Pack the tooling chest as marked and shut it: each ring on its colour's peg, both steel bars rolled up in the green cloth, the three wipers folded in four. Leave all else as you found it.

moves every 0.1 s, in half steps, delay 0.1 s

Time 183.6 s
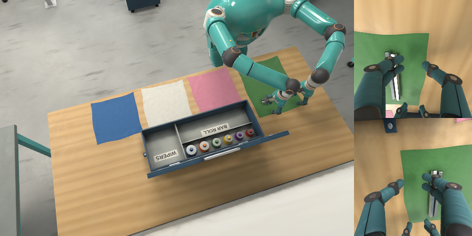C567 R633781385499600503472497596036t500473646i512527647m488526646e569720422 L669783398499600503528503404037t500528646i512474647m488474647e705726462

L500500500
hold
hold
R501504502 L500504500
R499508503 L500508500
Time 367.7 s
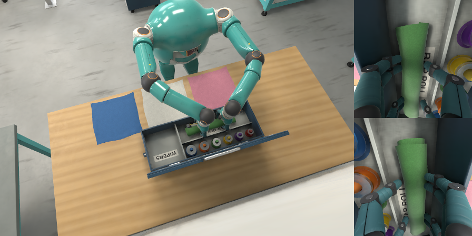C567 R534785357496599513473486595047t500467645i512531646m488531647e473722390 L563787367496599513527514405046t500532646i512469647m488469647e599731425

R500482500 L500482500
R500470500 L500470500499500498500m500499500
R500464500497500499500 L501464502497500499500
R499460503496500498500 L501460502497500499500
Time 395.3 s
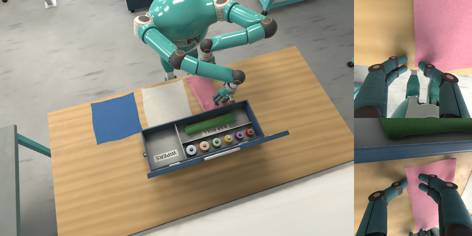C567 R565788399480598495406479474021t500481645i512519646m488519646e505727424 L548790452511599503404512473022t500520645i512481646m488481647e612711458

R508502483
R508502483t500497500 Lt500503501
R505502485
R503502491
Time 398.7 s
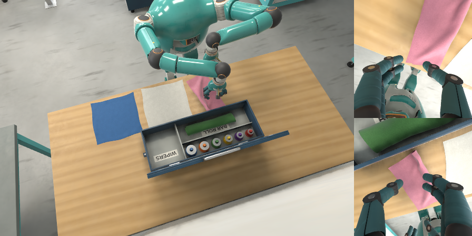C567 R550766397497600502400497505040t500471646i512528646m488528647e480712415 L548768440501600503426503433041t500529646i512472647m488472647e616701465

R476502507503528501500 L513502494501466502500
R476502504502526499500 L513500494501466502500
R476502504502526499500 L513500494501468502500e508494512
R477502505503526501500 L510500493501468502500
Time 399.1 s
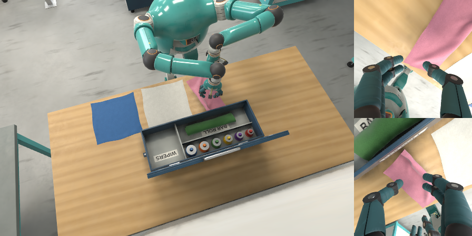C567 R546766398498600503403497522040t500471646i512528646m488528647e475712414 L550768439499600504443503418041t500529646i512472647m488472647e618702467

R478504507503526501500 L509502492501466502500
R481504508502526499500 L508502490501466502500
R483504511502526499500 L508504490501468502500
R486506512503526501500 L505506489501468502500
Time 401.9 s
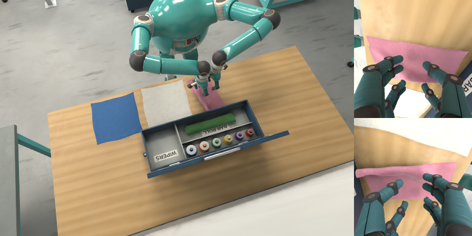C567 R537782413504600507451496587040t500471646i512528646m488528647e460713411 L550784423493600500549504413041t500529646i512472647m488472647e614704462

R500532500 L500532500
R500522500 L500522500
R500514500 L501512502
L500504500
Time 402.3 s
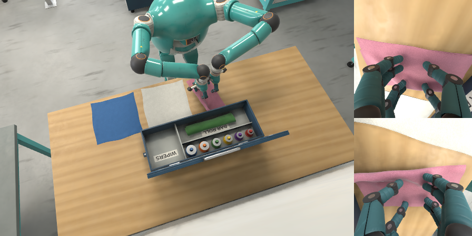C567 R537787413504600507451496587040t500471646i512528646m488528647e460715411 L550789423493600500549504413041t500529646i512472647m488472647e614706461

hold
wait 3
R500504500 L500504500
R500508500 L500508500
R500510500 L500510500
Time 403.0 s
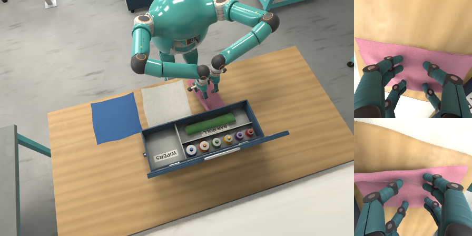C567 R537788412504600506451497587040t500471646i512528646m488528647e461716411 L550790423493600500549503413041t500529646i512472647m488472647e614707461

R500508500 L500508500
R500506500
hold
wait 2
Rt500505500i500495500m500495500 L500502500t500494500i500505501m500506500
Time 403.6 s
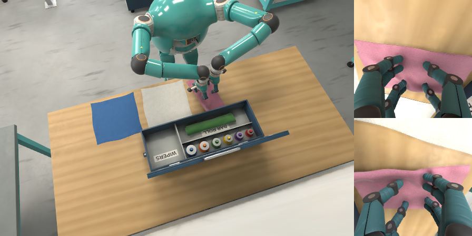C567 R537789412505600506451497587040t500471645i512528646m488528647e461716410 L550791423493600500549503413041t500529646i512472646m488472647e614707460

hold
Rt500505500 Li500505500
Rt500505500i500495500m500495500 Lt500494500i500506500m500506500
Rt500505500i500495500m500495500 Lt500494500i500506500m500506500
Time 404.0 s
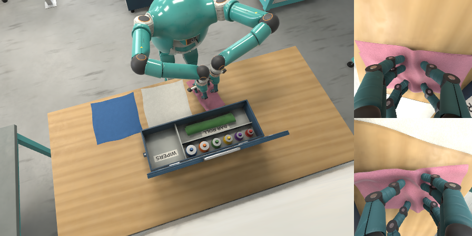C567 R537789412505600506451497587030t500476645i512524646m488523647e461716410 L550790423492600500549504413029t500523646i512476647m488478647e614707460

Rt500505500m500495500 Lt500494500m500506500
Rt500505500i500495500m500495500 Lt500494500i500505500m500506500
Rt500505500i500495500m500495500 Lt500494500i500506500m500506500
Rt500505500i500495500m500495500 Lt500494500m500506500
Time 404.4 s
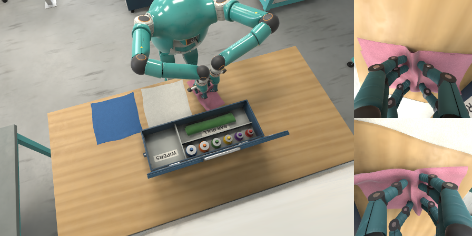C567 R537789412505600506450497587019t500481645i512518647m488517647e461716410 L550790423492600500549504413016t500516646i512482647m488485647e614707460

Rt500505500i500495500m500495500 Lt500494500i500505500m500506500
Rt500505500i500495500m500495500 Lt500494500i500505500m500506500
Rt500505500i500495500m500495500 Lt500494500i500505500m500506500
Rt500505500i500495500m500495500 Lt500494500i500505500m500506500
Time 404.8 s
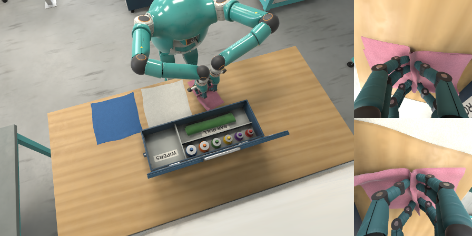C567 R537789412505600506450497587010t500486645i512514647m488513647e461716410 L550790423492600500549504413006t500511646i512486647m488490647e614707460

Rt500505500i500495500m500494500 Lt500493499i500505500m500507499
Rt500505500i500495500m500494500 Lt500498499i500506500m500507499
Rt500505500i500495500m500493499 Li500506500m500508499
Rt500506500i500494500m500492499 Li500507499m500503498
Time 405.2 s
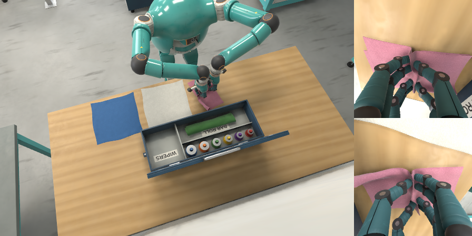C567 R537789413504600506450497587001t500491646i512509647m488509648e461716410 L550790423492600500549503413002t500510647i512490648m488494648e614707460

Rt500506500i500494500m500492499 Li500507499
Rt500503499i500497499m500494499 Lt500493497i500504498m500506497
Rt500509496i500492497m500491496 Lt500488495i500507496m500511496
Rt500515493i500488495m500487494 Lt500484493i500510495m500514495
Rt500518492i500485494m500484493 Lt500483492i500511495m500514494
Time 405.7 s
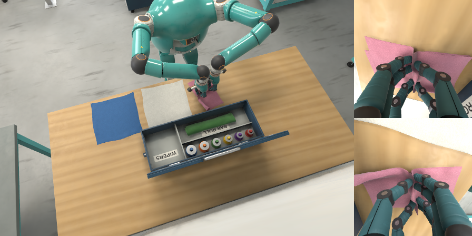C567 R537789413504600506450497587000t500491647i512508648m488508649e461716410 L550790423492600500549503413000t500510647i512492647m488494648e614707460

Rm500484493
Lm500514494
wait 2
R500496500 L501496502
R500486500t500518491 L501486502
R499474498 L500472500
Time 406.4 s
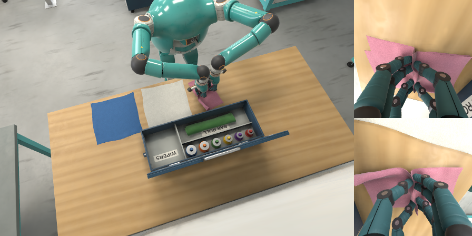C567 R537788413504600507450496587000t500492647i512506647m488508649e461716411 L550790423492600500549503413000t500510646i512492647m488495648e614707461

R499462498 L502462499
R500458500 L502458499
R500458500 L502458499
R499460498500502500500 L502460499500502500500
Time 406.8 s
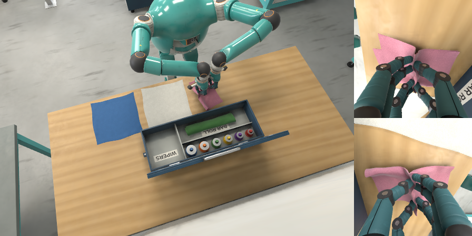C567 R537781413504600506450497587000t500493647i512506647m488507649e460713411 L550783423492600500549503413000t500510646i512492647m488495648e614704462

R499460498500504500500 L501460497500504500500
R499460498500504500500e501476509 L501460497
R500460500500504500500 L502460499500502500500
R500460500 L500458500500504500500
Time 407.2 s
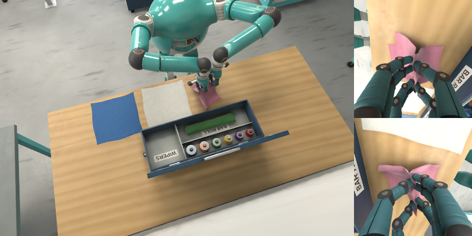C567 R537771412505600506452497588000t500493647i512506647m488507649e459707413 L550773422492600500548503412000t500510646i512492647m488495648e615700465

R502458499500502500500 L501460497e494480509
R501460497500504500500 L501460497500504500500
R499460498 L501460497
R500460500500504500500 L501458497500502500500
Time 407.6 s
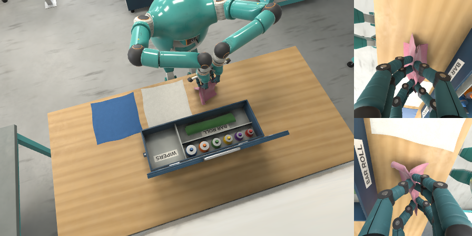C567 R537762412505600506455497589000t500493647i512506647m488507649e459704415 L550764422492600500545503411000t500510646i512492647m488495648e614697467

R500460500 L502460499500502500500
R500468500500502500500t500516492 L502468499500502500500
R499478498 L502478499500502500500
R501488497
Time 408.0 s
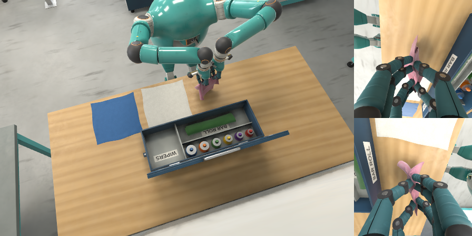C567 R537755412505600506456497590000t500493647i512506647m488507649e459701416 L551757421492600500544503410000t500510646i512492647m488495648e614695468

L500496500
L500500500
hold
hold
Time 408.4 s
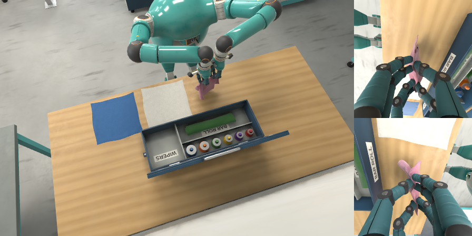C567 R537754412505600506456497590000t500493647i512506647m488507649e459701416 L551755421492600500543503410000t500510646i512492647m488495648e613695468

hold
hold
hold
hold
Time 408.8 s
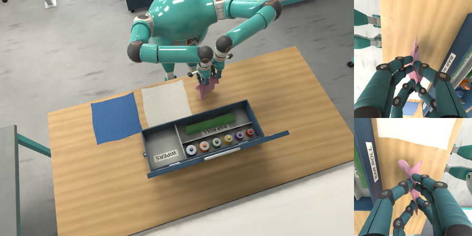C567 R537754412505600506456497590000t500493647i512506647m488507649e459701416 L551755421492600500543503410000t500510646i512492647m488495648e613695468

hold
hold
hold
hold
R494500509500504500500 L494498506502504499500
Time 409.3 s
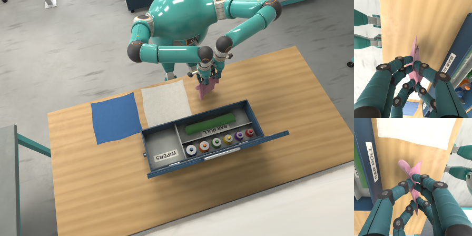C567 R537754412505600506456497590000t500493647i512506647m488507649e459701416 L551755421492600500543503410000t500510646i512492647m488495648e613695468

R486498519500508500500 L490498514502508499500
R479496530500512500500 L484498523500512500500
R475496538500514500500 L478496529500514500500
R473496542500514500500 L476496533500514500500
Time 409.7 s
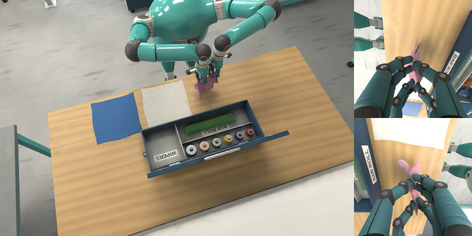C567 R533753417505600506462497593000t500493647i512506647m488507649e455699417 L548755425492600501537504407000t500510646i512492647m488495648e613694468

R473496539501514502500e470480513 L475496531500514500500
R478496531501512502500 L480498525500512500500
R485498524500510500500 L488498518500510500500
R492498513 L494498509
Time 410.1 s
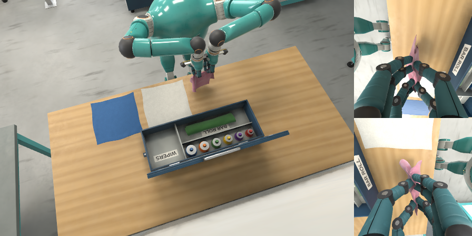C567 R528753425506600505472497596000t500493647i512506647m488507649e450696419 L543754431493600501528503404000t500510646i512492647m488495648e612693468

hold
hold
hold
hold
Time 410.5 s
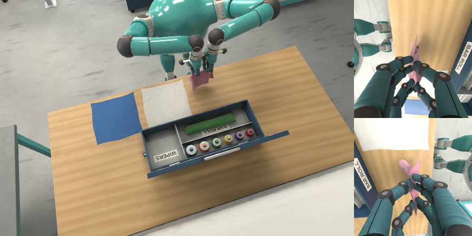C567 R527753425506600505473497596000t500493647i512506647m488507649e449695420 L543754431492600501527503404000t500510646i512492647m488495648e612693468

hold
hold
hold
B501498500
B502495500
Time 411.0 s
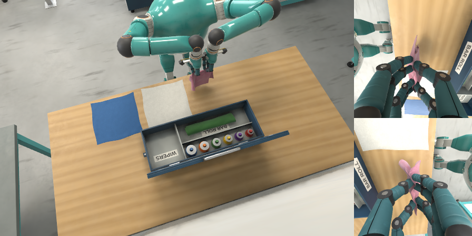C567 R527753425506600505473497596000t500493647i512506647m488507649e449695420 L543754431492600501527503404000t500510646i512492647m488495648e612693468

B504491500
B506487500
B508483500
B509479500
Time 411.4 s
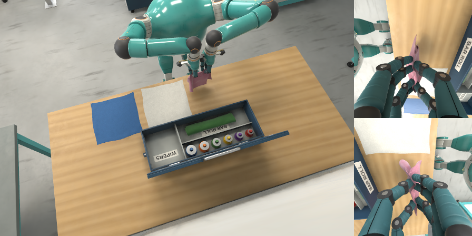C567 R523753422506600505473497596000t500493647i512506647m488507649e445695416 L538754428492600501527503404000t500510646i512492647m488495648e607693464

B510475500
B512472500
B513470500
B514468500
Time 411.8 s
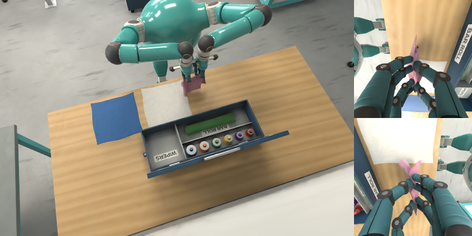C567 R513753414506600505473497596000t500493647i512506647m488507649e435695408 L528754420492600501527503404000t500510646i512492647m488495648e597693456

B515466500
B516464499
B516462499
B517461500
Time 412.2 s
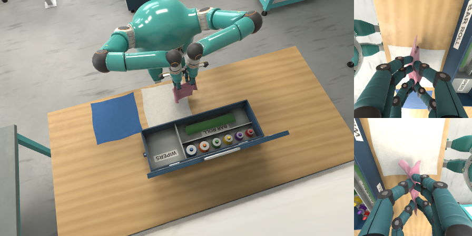C567 R500753403506600505473497596000t500493647i512506647m488507649e421695397 L515754409492600501527503404000t500510646i512492647m488495648e584693445

B517462500
B517462500
B516462500
B516464500
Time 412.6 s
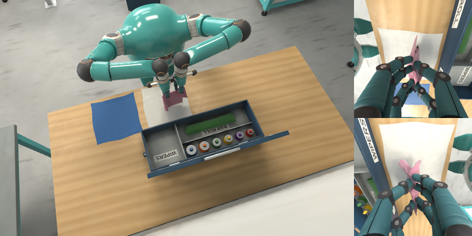C567 R487753393506600505473497596000t500493647i512506647m488507649e411695388 L503754399492600501527503404000t500510646i512492647m488495648e573693436

B515466500
B514467500
B513469500
B512472500
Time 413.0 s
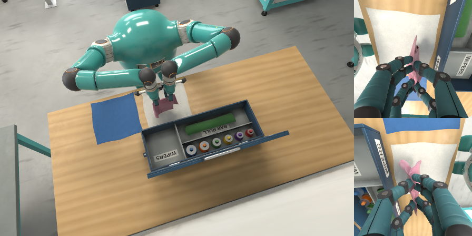C567 R473753381506600505473497596000t500493647i512506647m488507649e395696376 L489754387492600501527503404000t500510646i512492647m488495648e557693424

B511475500
B510479500
B508482500
B506486500
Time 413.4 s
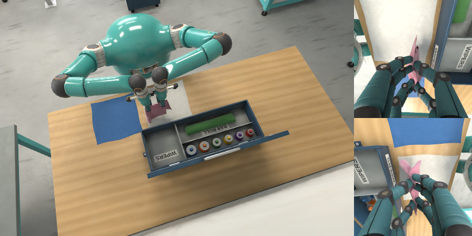C567 R465753374506600505473497596000t500493647i512506647m488507649e387696369 L481754380492600502527503404000t500510646i512492647m488495648e549693417

B504490500
L501500502 B502494500
hold
hold
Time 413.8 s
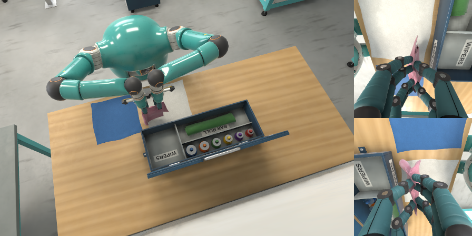C567 R463753373506600505473497596000t500493647i512506647m488507649e384696367 L478754379492600501527503404000t500510646i512492647m488495648e547693415

hold
hold
hold
hold
hold
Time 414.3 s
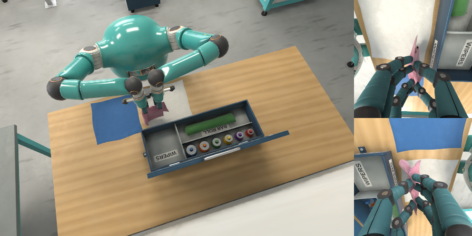C567 R463753373506600505473497596000t500493647i512506647m488507649e384695367 L478754379492600501527503404000t500510646i512492647m488495648e547693415

hold
hold
R500502493 L500502493
R502504484 L502504484
R502508474500498500500 L502508477500498500500
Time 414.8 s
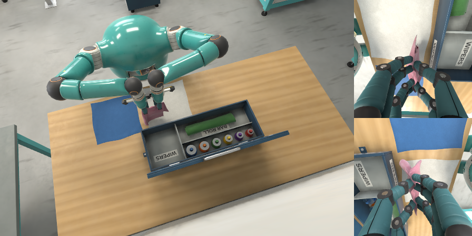C567 R463753371506600505473497596000t500493647i512506647m488507649e385696367 L478755377492600501526503404000t500510646i512492647m488495648e546693414

R504510469 L502510470
R502510467500498500500 L502510467500498500500
R502510467 L505510468500498500500
R504512466 L505512468
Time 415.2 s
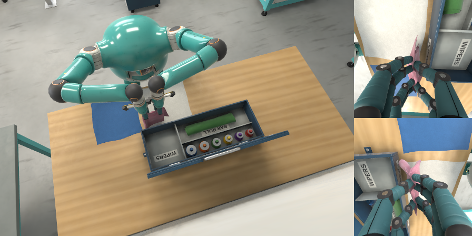C567 R464755364506600505471497596000t500493647i512506647m488507649e385699365 L479757371492600501528504404000t500510646i512492647m488495648e545695412

R507512467500498500500 L506514470
R508514468 L508514468
R508514468 L510512467
R508514468 L509514470
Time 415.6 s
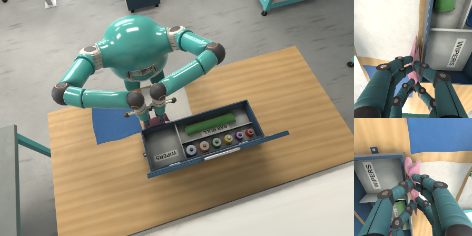C567 R465758358506600506471496596000t500493647i512506647m488507649e387701364 L480759364492600501528504404000t500510646i512492647m488495648e544698409

R509514470 L509514470
R509514470 L509514470
R508512468 L509512470
R510512467 L510512467
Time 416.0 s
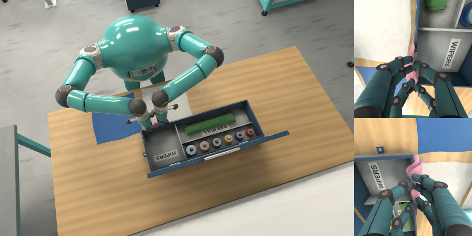C567 R467761351506600506471496596000t500493647i512506647m488507649e391704362 L482763357492600501528504404000t500510646i512492647m488495648e542701406

R510510467 L510510467
R510508467 L510510467
R510508467 L510508467
R509508466 L510506467
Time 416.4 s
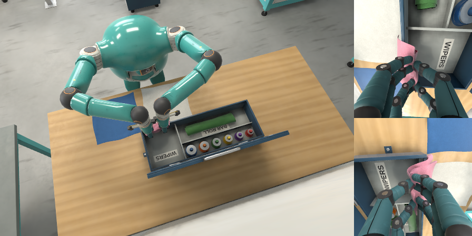C567 R469763344506600506471496596000t500493647i512506647m488507649e393706361 L484764351492600501528504404000t500510646i512492647m488495648e541703404

R510506467 L510506467
R510504467 L510506467e485502491
R510506467 L510506467e483504489
R509508466 L510506467
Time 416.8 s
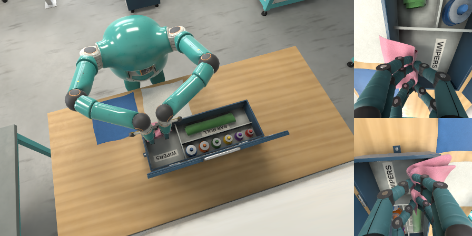C567 R472764336506600506471496596000t500493647i512506647m488507649e399709360 L487766343492600501528503404000t500510646i512492647m488495648e537705401

R509508466 L510508467500498500500
R510508467 L510508467
R508508468 L510510467
R510510467 L510512467
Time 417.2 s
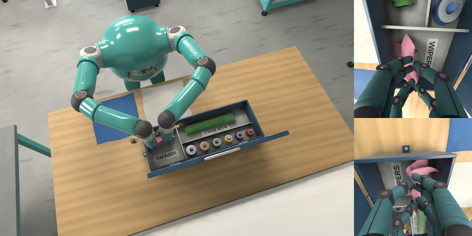C567 R474766330506600506471496596000t500493647i512505647m488507649e403711360 L489767336492600501529504404000t500510646i512492647m488495648e534708399

R510512467 L511512469
R509516470 L509514470
R507520471 L508520473
R506524477 L506526477
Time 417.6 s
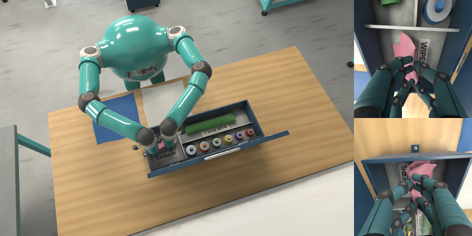C567 R476769323506600506471496596000t500493647i512505647m488507649e410716360 L491771329492600501529503404000t500510646i512492647m488495648e529713395

R505528482 L507528481
R503530486 L505530485
R502532489 L502532489
R502532489 L503534491
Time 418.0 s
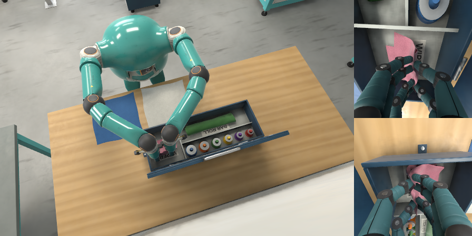C567 R477776319506600506471496596000t500493647i512505647m488507649e413720360 L492777326492600501529503404000t500510646i512492647m488495648e527717393

R503534491 L503534491
R503526493 L503526493
R501518494 L501518494
R501510497 L501510497
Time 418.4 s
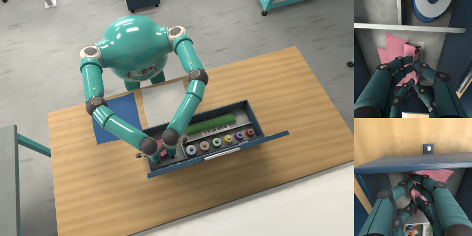C567 R477782318506600506471496596000t500493647i512505647m488507649e414723359 L492783324492600501529503404000t500510646i512492647m488495648e527720392

hold
hold
hold
R501498497494500499500 L501498497497500499500
R501498494492500498500 L501498494492500498500
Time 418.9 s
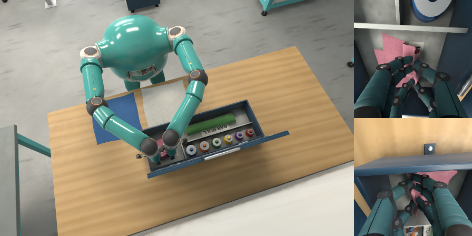C567 R477782318506600506471496596000t500493647i512505647m488507649e414724359 L492784324492600501529503404000t500510646i512492647m488495648e527721392

R502496489488500496500 L503496491488500496500
R503496486485500495500e484480501 L506496487485500495500
R503496486482500495500e478480500 L505496485482500495500
R503496486482500495500 L506496487481500493500
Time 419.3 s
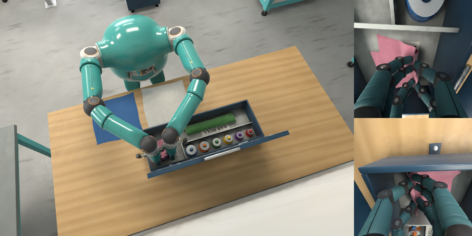C567 R478782315509600495471507595000t500493647i512505647m488507649e410720359 L493783321495600491529493404000t500510646i512492647m488495648e530718393

R503496486482500495500 L505494485481500493500
R503498486482500495500 L504500488483500497500
R502496489485500495500 L502496489486500497500
R503498493491500497500 L503496493489500498500
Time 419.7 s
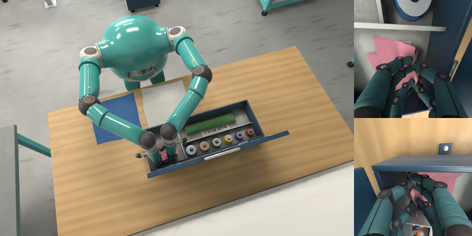C567 R479781312513598482471521594000t500493647i512505647m488506648e406718359 L494782318499598478528480406000t500510646i512492647m488495648e532716395

hold
R501500497497500499500
hold
R500500500
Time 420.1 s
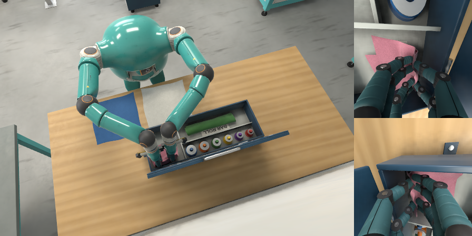C567 R479780311514597479472524593000t500493647i512505647m488506648e406718359 L494782317500597475528476407000t500510646i512492647m488495648e533715395

Rm500486493 Lt500484493m500513494
R500502500497500499500t500510494i500494496m500492495 L500504500496500498500t500490495i500505497m500507496
R500506500494500499500t500497497i500505498m500503497 L500506500493500497500t500501498i500497499m500496498
R498504501494500499500t500489499i500512499m500511498 Lt500508499i500490500m500488499
